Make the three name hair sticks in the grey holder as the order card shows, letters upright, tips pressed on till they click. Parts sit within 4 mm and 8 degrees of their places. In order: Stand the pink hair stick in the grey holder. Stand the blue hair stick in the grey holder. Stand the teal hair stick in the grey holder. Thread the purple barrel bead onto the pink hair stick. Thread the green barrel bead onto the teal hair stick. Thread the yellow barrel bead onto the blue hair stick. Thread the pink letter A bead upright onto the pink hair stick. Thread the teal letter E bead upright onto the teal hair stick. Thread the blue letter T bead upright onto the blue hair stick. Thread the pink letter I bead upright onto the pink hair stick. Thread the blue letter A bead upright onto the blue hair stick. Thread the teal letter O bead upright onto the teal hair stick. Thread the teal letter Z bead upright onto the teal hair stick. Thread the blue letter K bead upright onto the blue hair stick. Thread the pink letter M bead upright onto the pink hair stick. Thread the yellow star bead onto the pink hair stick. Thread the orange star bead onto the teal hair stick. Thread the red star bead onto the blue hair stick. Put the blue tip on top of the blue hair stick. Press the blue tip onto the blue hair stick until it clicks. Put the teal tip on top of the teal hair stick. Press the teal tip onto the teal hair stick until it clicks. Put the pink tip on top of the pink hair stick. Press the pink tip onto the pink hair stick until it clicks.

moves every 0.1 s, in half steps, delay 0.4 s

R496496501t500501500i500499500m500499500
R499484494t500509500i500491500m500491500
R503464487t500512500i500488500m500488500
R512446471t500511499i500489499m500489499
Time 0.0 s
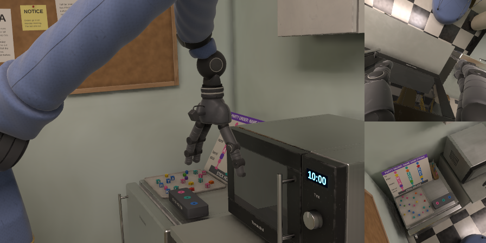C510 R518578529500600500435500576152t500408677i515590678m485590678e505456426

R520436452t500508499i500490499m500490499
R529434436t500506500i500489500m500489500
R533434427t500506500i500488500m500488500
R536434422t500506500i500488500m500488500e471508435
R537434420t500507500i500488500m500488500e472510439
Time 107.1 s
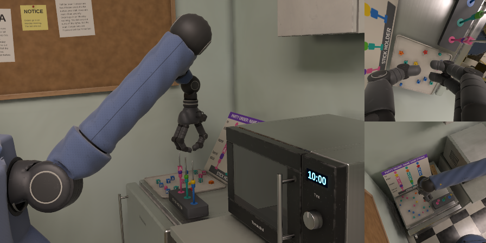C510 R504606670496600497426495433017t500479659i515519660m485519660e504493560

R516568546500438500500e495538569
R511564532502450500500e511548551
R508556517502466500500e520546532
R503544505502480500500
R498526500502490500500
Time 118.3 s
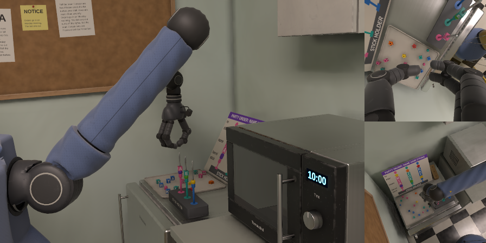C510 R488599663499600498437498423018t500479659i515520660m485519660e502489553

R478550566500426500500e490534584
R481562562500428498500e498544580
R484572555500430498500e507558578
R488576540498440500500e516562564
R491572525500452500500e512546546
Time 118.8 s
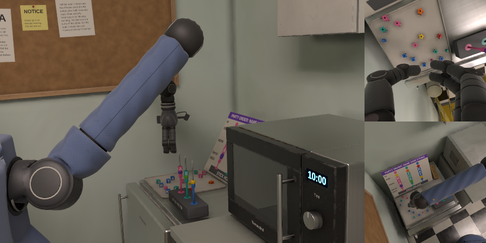C510 R482610684501600497502497400018t500479659i515520660m485519660e499495577

R494558512502468500500e507530529
R496542501502480500500e506524519
R498526498
R500516498
R500506498
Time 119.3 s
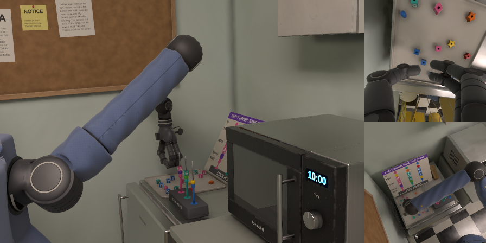C510 R479630696504600495554494416018t500479659i515520660m485519660e499506596

R497500497500500500500
R497498497
hold
hold
hold
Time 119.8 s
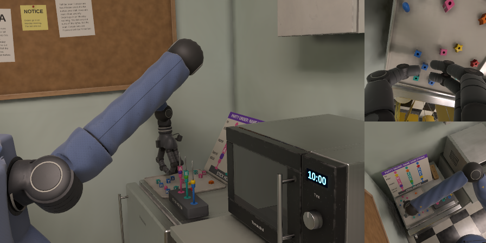C510 R479636696504600496559494419018t500479659i515520660m485519660e500509598

R498508498500490500500
R498520498500482500500e513526511
R498528498e525542511
R500528498500496500500e523540511
R500524498
R496516499
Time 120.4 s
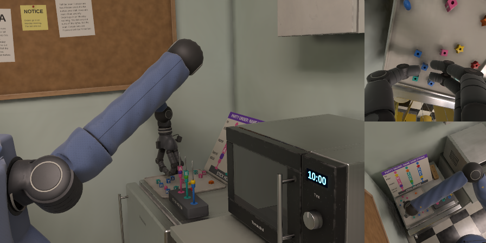C510 R479638696504600496563494423018t500479659i515520660m485519660e500510598

R496506499
R498498498
Rt500505500i500496500m500496500
Rt500506500i500495500m500495500
Rt500506500i500495500m500495500
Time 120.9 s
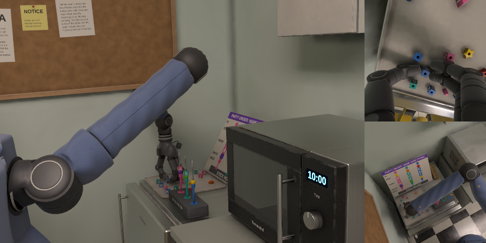C510 R479645696504600496566494425018t500479659i515520660m485519660e503516601

Rt500504500i500495500m500495500
Rt500498500i500495500m500500499
Rt500498499i500495500m500500499
Ri500495500
Rt500502499i500500499m500498499
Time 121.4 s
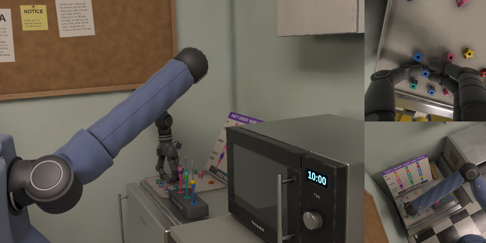C510 R479644696504600496566494425009t500484659i515515660m485516661e504516601

Rt500504499i500500499m500497499
hold
Rm500497499
R498494498
R498490498m500496499
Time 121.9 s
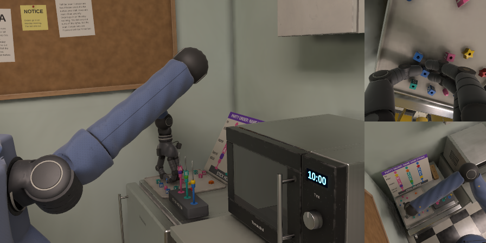C510 R479645696504600496566494425007t500483659i515509660m485516660e504516601

R498486498
R500484498
R500480498
R497478497
R495478497
R498480498
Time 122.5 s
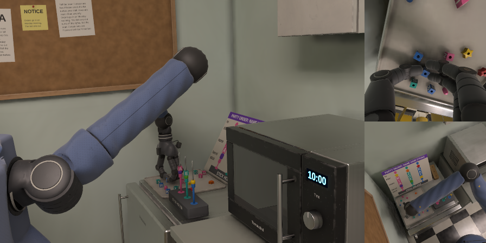C510 R479643696504600496566494425006t500483659i515509659m485516661e503516600

R498486498
R498492498
hold
hold
R499470496502506500500
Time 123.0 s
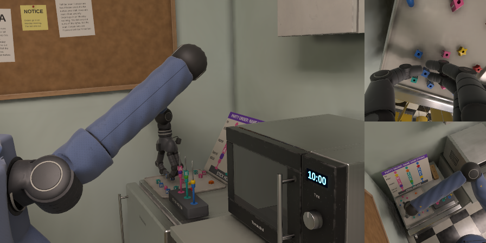C510 R479639696504600496566494425006t500483659i515509659m485516661e503513599

R500444492502512500500
R504422481500520500500
R507412468500526500500e510480461
R513408448500534500500
R517414431500540502500
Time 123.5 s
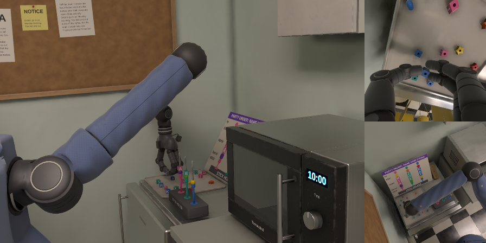C510 R479634696504600497563495423006t500483659i515509659m485516661e502512598

R520422418500544500500
R523432409498546500500
R525440402498550500500e543512417
R527448400498550500500e540514415
R525458402496548501500e524496415
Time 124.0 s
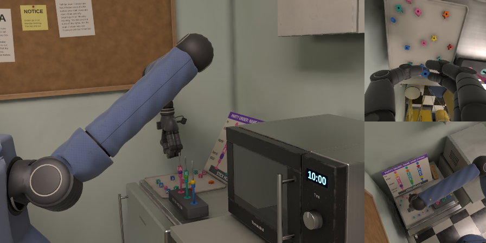C510 R483612683502600498538497408006t500483659i515509659m485516661e507506582

R522462407496544501500e506480417
R521464411496542501500e498476416
R521468411496542501500e495478415
R523470409496542499500e493478413
R524472406496540499500e486476409
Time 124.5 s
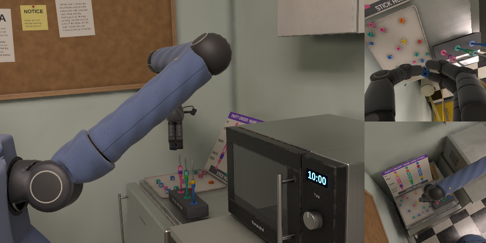C510 R490599657500600497494497400006t500483659i515509659m485516661e517507557

R526472404496540501500e472464404
R527472400496538501500e450446396
R526472398498536498500e431436395
R522478405498532498500e426440406
R520486418498526498500e444462424
